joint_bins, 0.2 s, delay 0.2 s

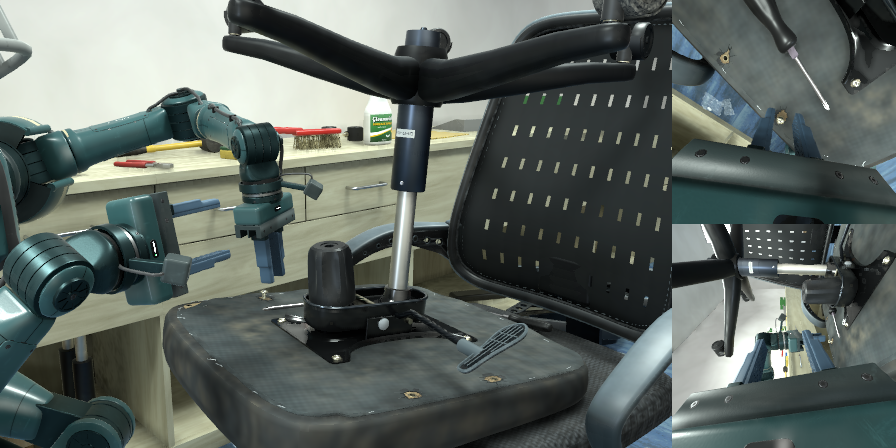R joints 24 27 -3 123 -96 58 53, 472 -111 813, 50 87 0, 19 -11 -98, 50. L joints 109 36 -107 97 99 -82 -142, 495 161 680, 9 3 -100, -34 -94 -6, 26. Torso joints 62. Camera 667 -841 988, -7 97 -22, 100 7 -1

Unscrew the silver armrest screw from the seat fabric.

128 128 128 128 128 128 128 116 125 130 131 125 134 124 109 60 128
